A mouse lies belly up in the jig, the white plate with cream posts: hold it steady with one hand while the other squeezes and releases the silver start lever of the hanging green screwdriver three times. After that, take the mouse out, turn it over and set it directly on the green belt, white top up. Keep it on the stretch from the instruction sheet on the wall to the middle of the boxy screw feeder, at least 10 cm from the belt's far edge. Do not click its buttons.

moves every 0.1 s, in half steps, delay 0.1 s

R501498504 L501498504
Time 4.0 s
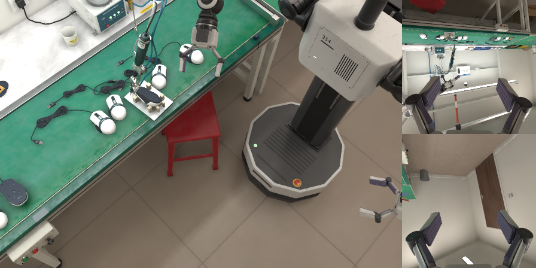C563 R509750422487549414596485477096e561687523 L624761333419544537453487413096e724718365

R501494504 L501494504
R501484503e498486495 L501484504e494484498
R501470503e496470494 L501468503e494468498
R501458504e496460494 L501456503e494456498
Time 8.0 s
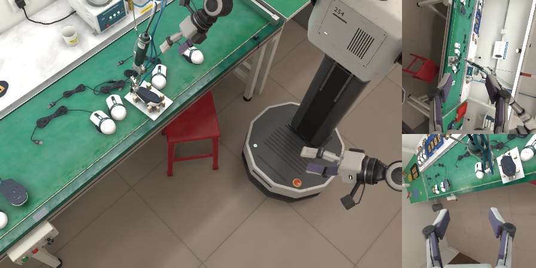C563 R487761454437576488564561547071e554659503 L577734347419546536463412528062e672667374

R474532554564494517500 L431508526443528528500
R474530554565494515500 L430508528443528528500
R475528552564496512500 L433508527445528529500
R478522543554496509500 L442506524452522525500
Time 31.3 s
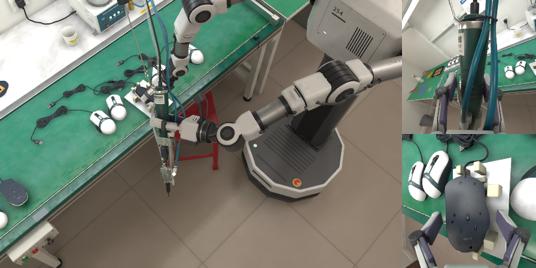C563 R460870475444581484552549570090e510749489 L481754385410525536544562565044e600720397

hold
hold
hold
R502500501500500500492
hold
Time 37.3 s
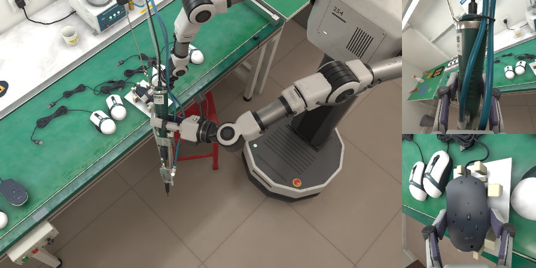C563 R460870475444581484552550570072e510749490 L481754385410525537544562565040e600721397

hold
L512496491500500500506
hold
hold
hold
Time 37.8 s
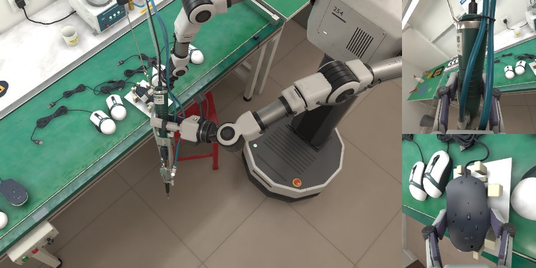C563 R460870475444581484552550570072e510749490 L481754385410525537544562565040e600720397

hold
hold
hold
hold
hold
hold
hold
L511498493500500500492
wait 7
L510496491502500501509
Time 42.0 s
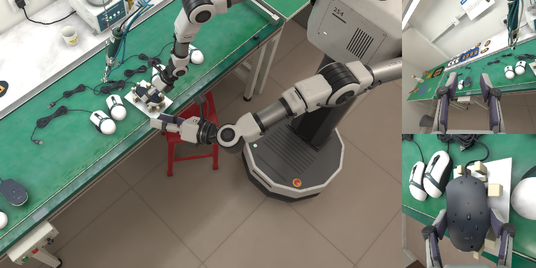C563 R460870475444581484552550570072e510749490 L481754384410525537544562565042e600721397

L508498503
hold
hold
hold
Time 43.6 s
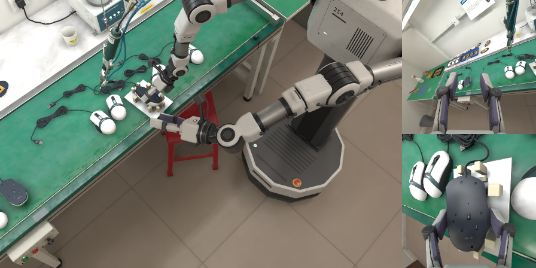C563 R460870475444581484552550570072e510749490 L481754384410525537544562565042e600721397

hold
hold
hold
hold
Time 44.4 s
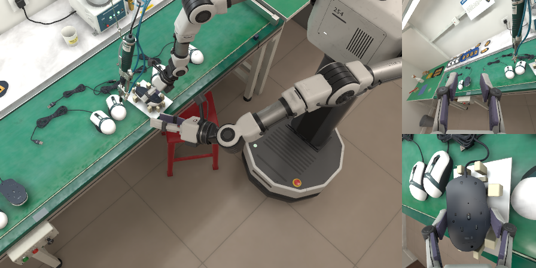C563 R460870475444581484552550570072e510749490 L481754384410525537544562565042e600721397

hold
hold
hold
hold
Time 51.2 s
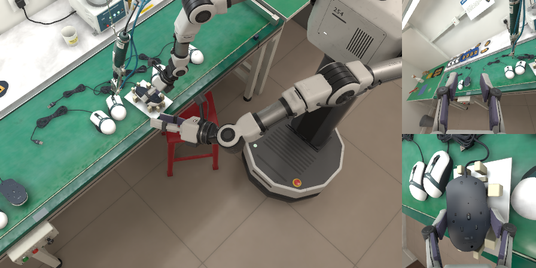C563 R460870475444581484552550570073e510749490 L482754384410525537544562565044e600720397

R516480504 L550494480499500497505
R527460508 L557490478
R539442510 L559486479
R545420506502500501500 L558484481
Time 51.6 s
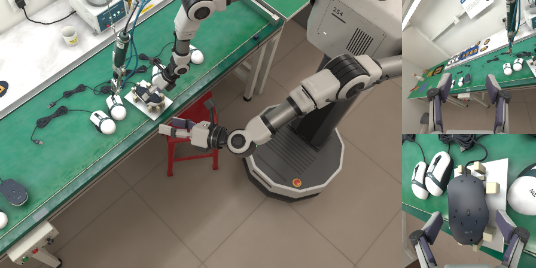C563 R463866476444581484552550570092e509744491 L490753380411526536544562565063e604710396

R547404500505500504500 L555486484501500503500
R536394488509500505500 L540488489
R526388475513500505497 L528492493
R517388466517500506500 L514496497
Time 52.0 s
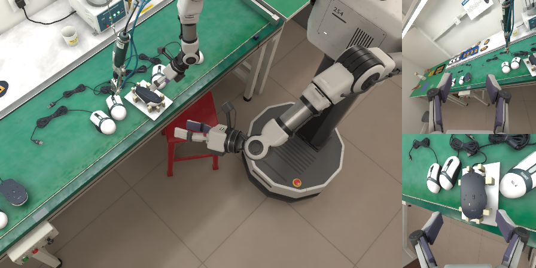C563 R472847476442580486551549571092e509726495 L500750376410525536543562565063e608701396

R510390461518500509495
R506388460518500509500
R504388461518500509496 L506498502
R504386461518500509500
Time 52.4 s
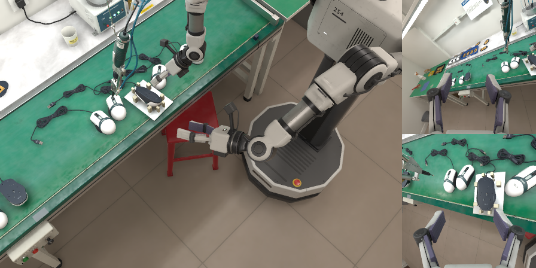C563 R474824468438578496548542577086e516706490 L501750376410525536544562565063e609700395

R502386460519500511496
R499386461517502511500
R496386464517502511496
R492386469517502511500
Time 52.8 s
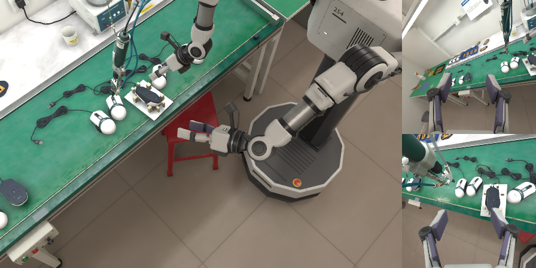C563 R474801461433574506545535582078e529688483 L501750376410525536544562565063e609700396

R487388478517504511500
R478388490516508510500
R470388500514510509500
R466390505514512507500
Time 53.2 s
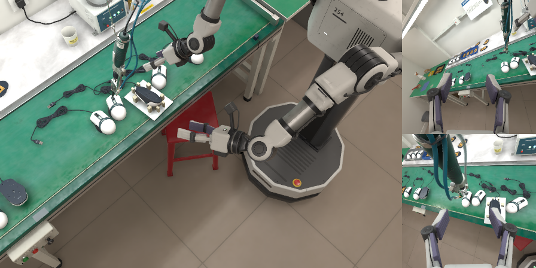C563 R470778456428567516546529584073e541676481 L501750376410525536544562565063e609700396

R465396509513514505500
R474420508511510504500
R483444506508508503500
R492472504
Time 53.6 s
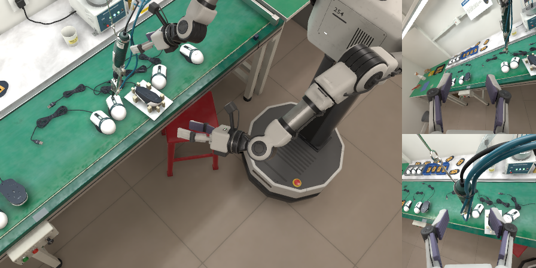C563 R463757457428563528552523582073e545671485 L501750376410525536544562565063e609700396

hold
hold
hold
hold
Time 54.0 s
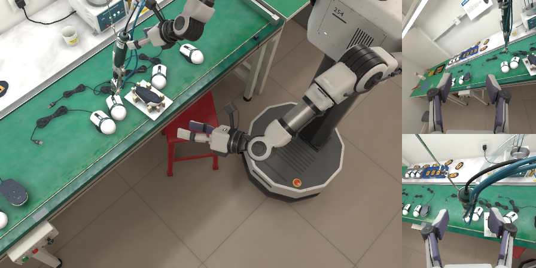C563 R461754457428562530553522582073e546670485 L501750376410525536544562565063e609700396

hold
R506498502 L503498503
L502498505
hold
hold
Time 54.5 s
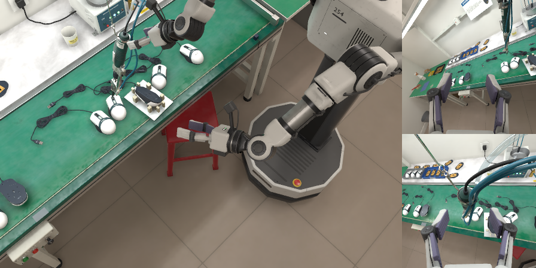C563 R462754457428562530553522582073e546670485 L501750376410525536544562565063e608700396

hold
R497504503
R486510503
R473522509500502500500
R463530514 L504498501
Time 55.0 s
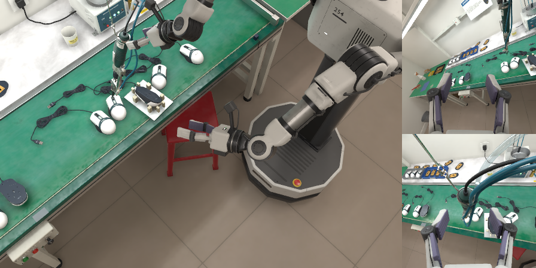C563 R460755458428562530553522582073e544671485 L501750376410525536544562565063e608700396

R457536518
R459534519
R466530517
R476524513
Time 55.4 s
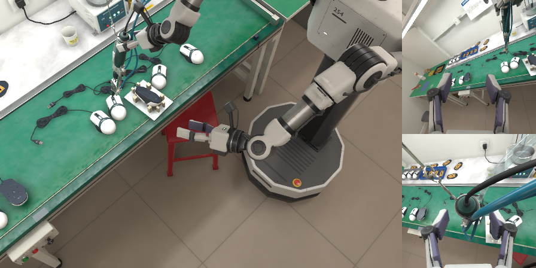C563 R451762461428563531554522581073e536678487 L501750376410525536544562565063e608699396

R484516509
R492510505500500500500
hold
hold
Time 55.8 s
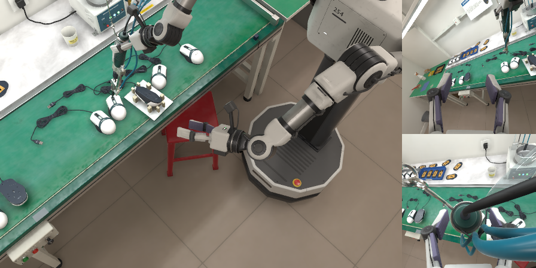C563 R446767463428563531554522581073e531682488 L501750376410525536544562565063e609699396

R504498501
R504498501500500500460
R504498501500500500460
R504496501500500500460
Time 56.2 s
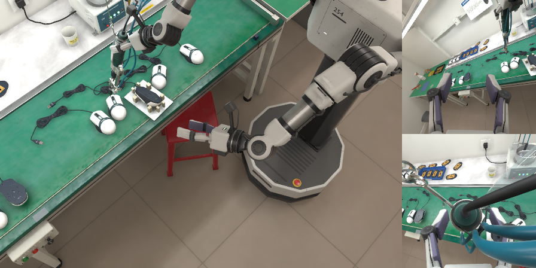C563 R446767463429563531554522581072e531683488 L501750376410525536544562565063e609699396

R504496499500500500460
R504498499500500500490
R504498499499500502490
R504498501500500500490
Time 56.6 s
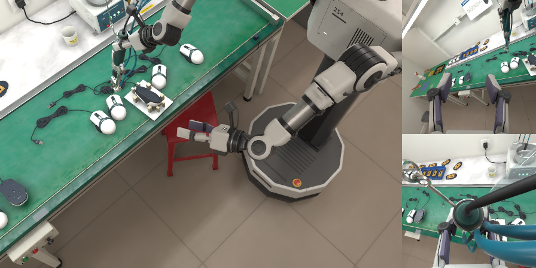C563 R446767463429563531554522581038e531683488 L501750376410525536544562565063e609699396

hold
R504498501500500500500
hold
hold
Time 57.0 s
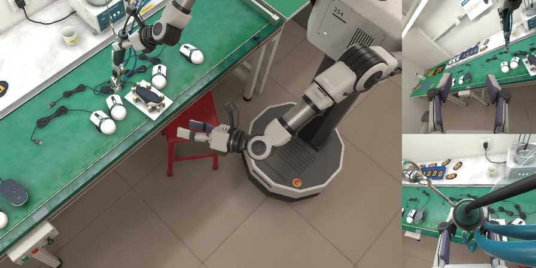C563 R446767463429563531554522581038e531683488 L501750376410525536544562565063e609699396

hold
hold
hold
R511496487496498499500
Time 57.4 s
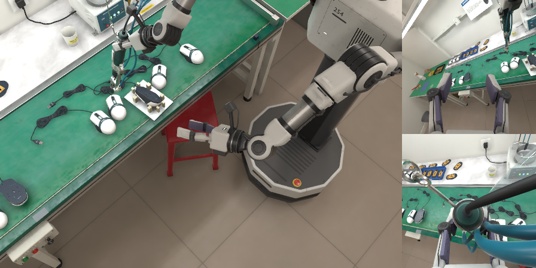C563 R446767463428563531554522581038e531683488 L501750376410525536544562565063e609699396

R517496470492496499500
R528492446486492497500
R539490427482488498500
R545486416480488497500
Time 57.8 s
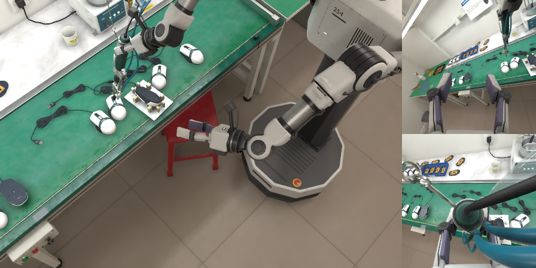C563 R448767457429566525552526581038e534681486 L501750376410525536544562565063e609699396

R546482415480488497500
R545478416478488496500
R545476416478488496500
R546476419478488496500
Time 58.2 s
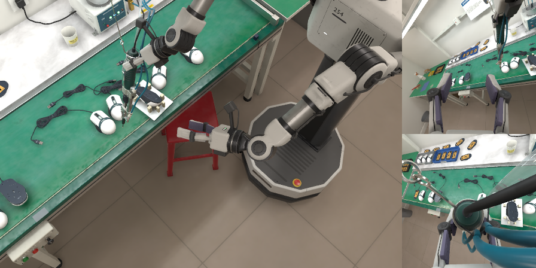C563 R457764440429570509546537581038e542677479 L501750376410525536544562565063e609699396

R546474419478488496500
R546470419478488496500
R547466417478488496500
R546464419477488498500
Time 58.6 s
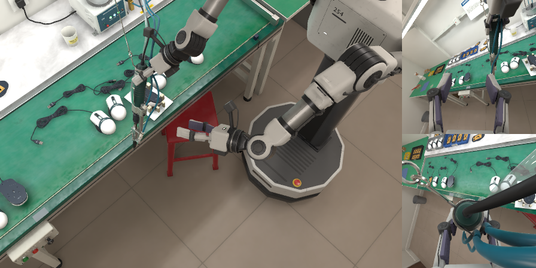C563 R466760423432573492541547578038e550674473 L501750376410525536544562565063e608699396

R546460419475488497500
R548458422475488497500
R549456424478488496500
R545456429478488496500
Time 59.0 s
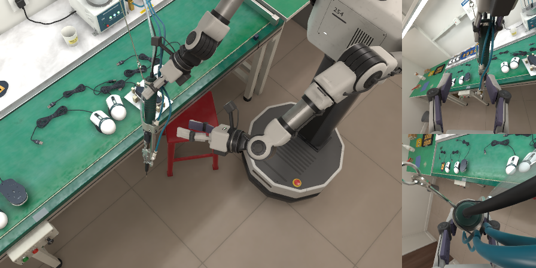C563 R475752407436572475536558573038e559671469 L501750376410525536544562565063e608699396

R542454432477488498500
R532464448481492499500
R524474464487496500500
R513488481494498500500
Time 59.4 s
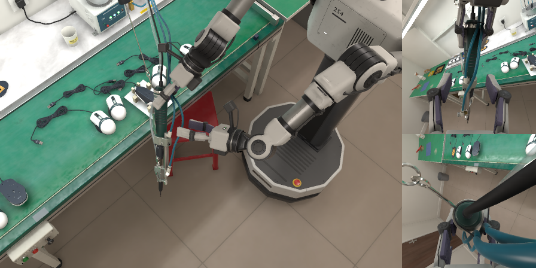C563 R483745394440569460532566568038e565670466 L501750377410525536544562565063e608699396

R509494488
hold
hold
R505502493498498499500 L500500500
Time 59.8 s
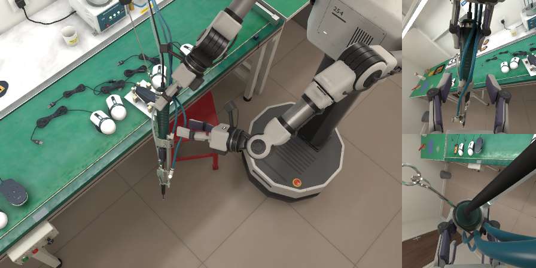C563 R484743393441569458532568567038e566670466 L501750377410525536544562565063e608700396

R504506495 L494504504
R504510495498498499500 L482508508
R504510495498498499500 L472512511502500501500
L467514514
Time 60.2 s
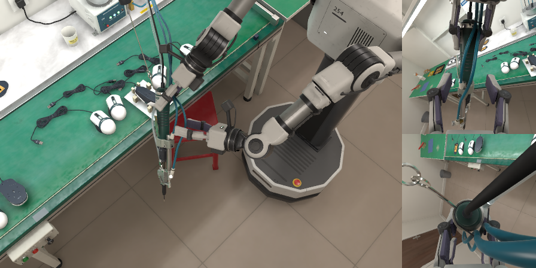C563 R484744393441569457531568567038e565670466 L498751378410525537544562565063e607702396

R505504493 L467514516501500503500
L467512516
L467510514
L467508514
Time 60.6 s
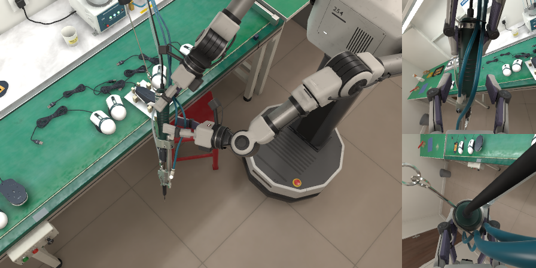C563 R484745393442569457531567567038e565670466 L490754382410524537544562565063e603711397

L472508513
R505500493 L479506510
L489504507
L499502502
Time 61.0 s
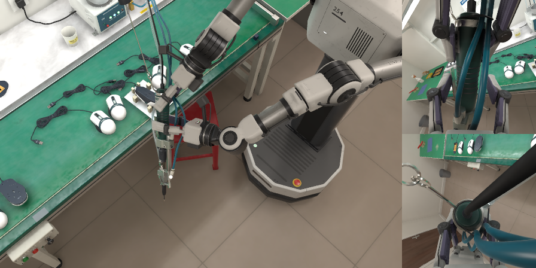C563 R484745393442569457531567567038e565670466 L482756384410524537544562565063e601720397

hold
hold
L506498500500500500487
L506498500
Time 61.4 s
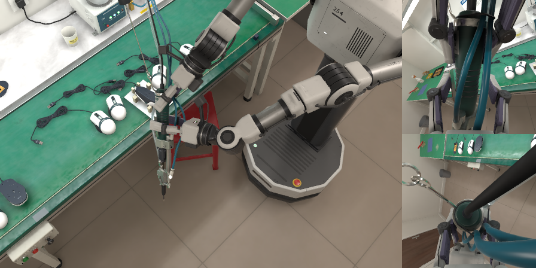C563 R484745393442569457531567567038e565670466 L481757385410524537543562565063e600722397

hold
hold
L509502503500500500490
hold
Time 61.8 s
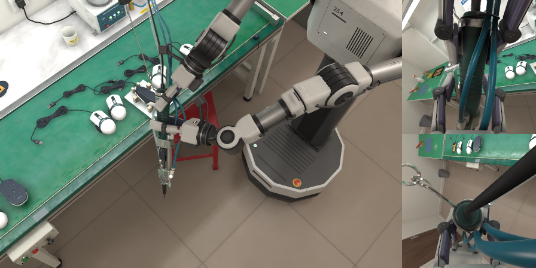C563 R484746394442570458531566568038e565670466 L481756384410524537543562566051e600722396

hold
hold
L508502503
hold
hold
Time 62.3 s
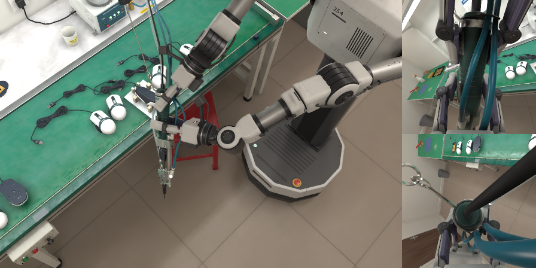C563 R484746394442570458531566568038e565670466 L481756384410524536543562566043e600722397

hold
R504494489495498502532
hold
R505496491
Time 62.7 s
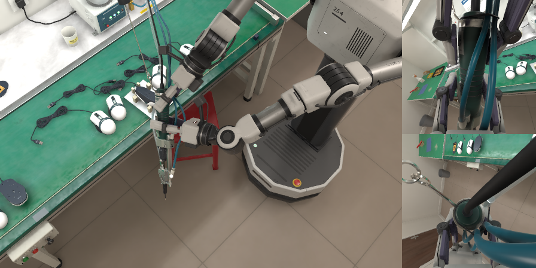C563 R484745393442569458530567568048e565670466 L481756385410524536543562566043e600722397

hold
hold
L511498493500500500496
hold
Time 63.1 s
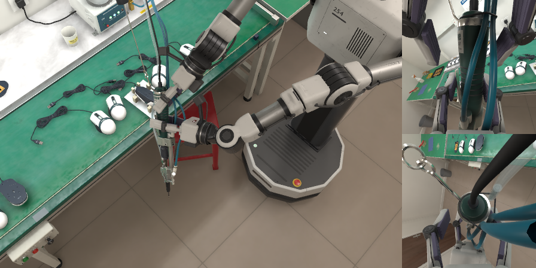C563 R484745392442569456530568567070e565670466 L481757385410524537543562565044e600722397

hold
hold
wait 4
R506498496
hold
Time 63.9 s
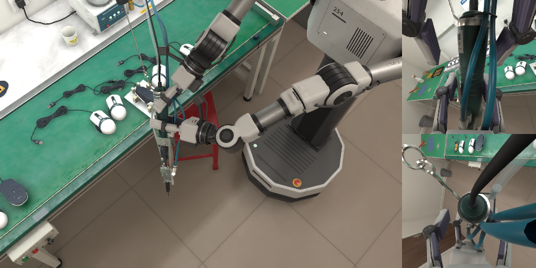C563 R484745392442569456530568567070e565670466 L481757386410524537543562565043e600723397

hold
hold
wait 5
R501500503500500500493
R497504508500500500486
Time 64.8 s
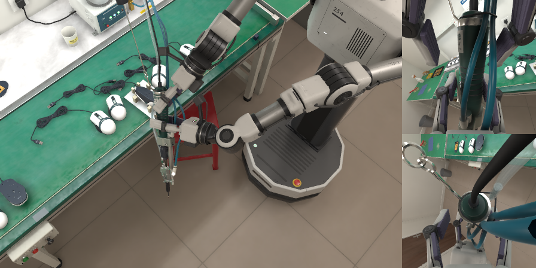C563 R484745392442569456530568567070e565670466 L481757385410524537543562565043e600723397

R494506511
R494504511
hold
hold
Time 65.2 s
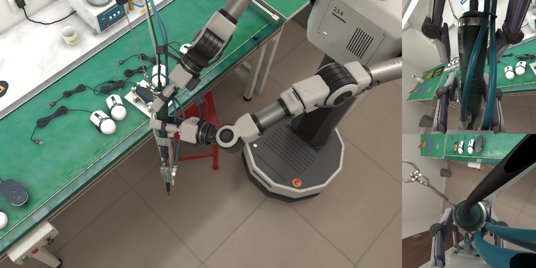C563 R482747394442569456530568567056e563670467 L481757386410524537543562565043e600723397

L513496492
R505498498500500500460
R504500499500500500460
R504500499500500500460
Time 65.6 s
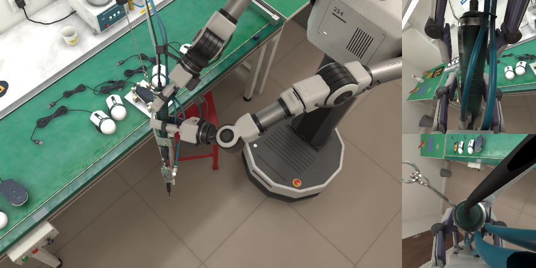C563 R482747394442569456530568567045e563670467 L481757385410524536543562565043e600722397

R505498498500500500461
hold
hold
hold
R503496497497500501500
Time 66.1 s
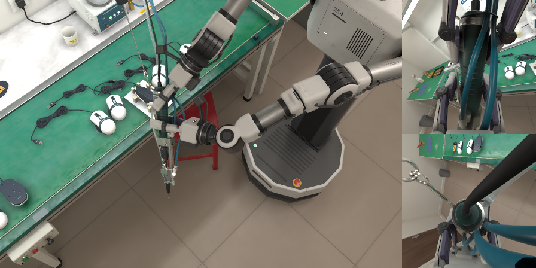C563 R482747395442569457530567567038e563670467 L481757385410524536543562566043e600722397

hold
L512498496500500500511
hold
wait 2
R507496492
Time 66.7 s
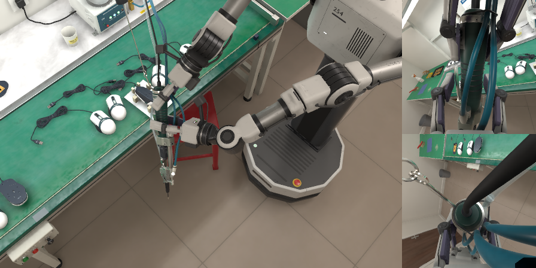C563 R482747395442569457530567568038e563670467 L481757385410524536543562566054e600722397

R510496491497502501500 L507500498
R510496489 L508502496
R514494484499504502500 L508504495
R515494482499506502500 L508502495
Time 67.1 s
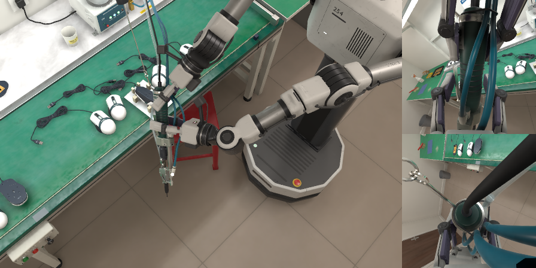C563 R482747394441569458531567567038e564670466 L481757384410524536543562565054e600723397

R513496481
R512498485497502501500
R509498488
hold
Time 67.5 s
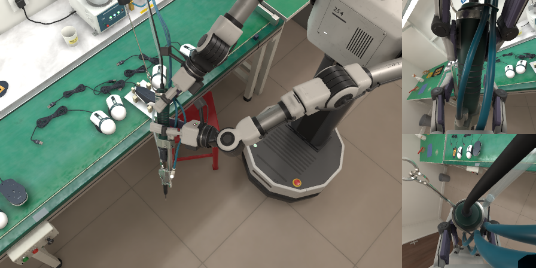C563 R483746393438569462532566567038e566671464 L481758383410524536543562566054e600724396

hold
L508498503
L508498503500500500495
hold
hold
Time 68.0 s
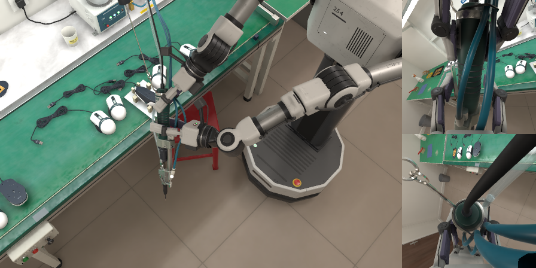C563 R483746393438569462532566567038e566671464 L481758383410524537543562566054e600724396

hold
R507496488 L508500503500502500491
hold
hold
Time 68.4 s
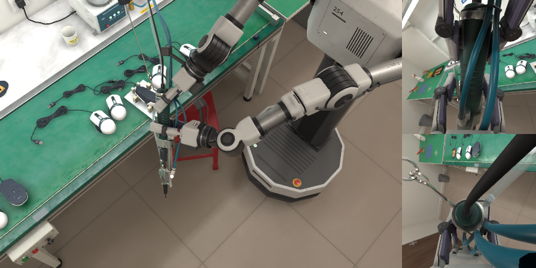C563 R484746393438569462533566568038e566671464 L481757383410524537543562566044e600724395

hold
L509500505500500500500
hold
hold
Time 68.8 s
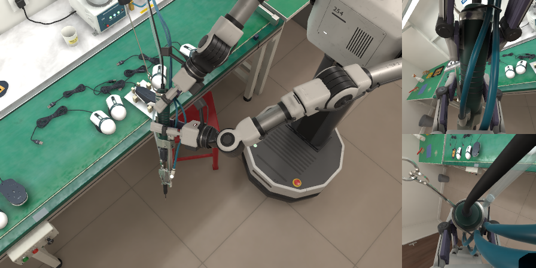C563 R484746393438569462533566568038e566671464 L481757383410524537543562566043e600724395

R507494488496500501532
hold
R505496491
L510498495
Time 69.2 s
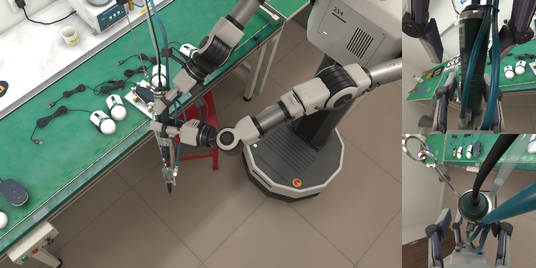C563 R484746392438569462533567567070e567672463 L481758384410524537543562566044e600724396

hold
hold
hold
hold
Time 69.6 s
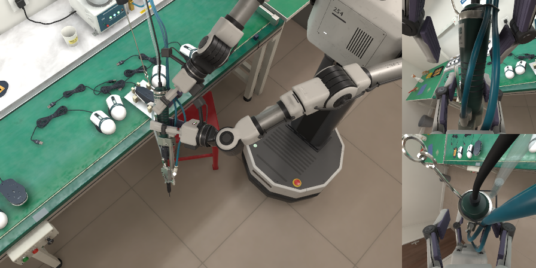C563 R484746392438568461533567567070e566672463 L481758384410524537543562566044e600724396

hold
hold
hold
hold
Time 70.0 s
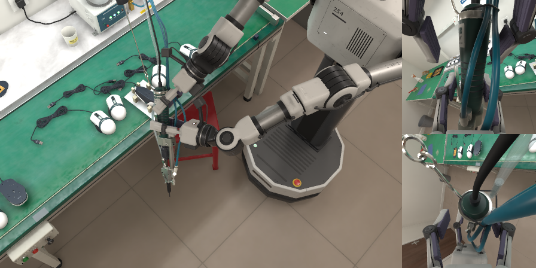C563 R484746392438568461533567566070e566672463 L481758384410524537543562566044e600724396

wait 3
R510492502
R517484506
R531470515500498500500
R544458525
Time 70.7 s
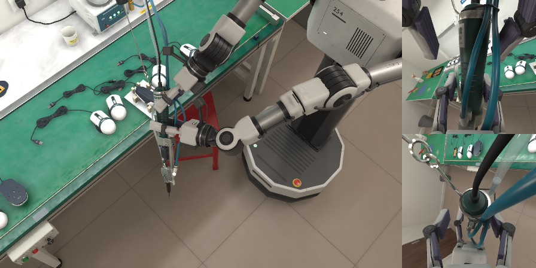C563 R485744393438568461532567567070e568670464 L481758384410524537543562566044e600724396

R555446537498498499500
R558444546494498500500
R549460554492496499500
R536486553489496500500
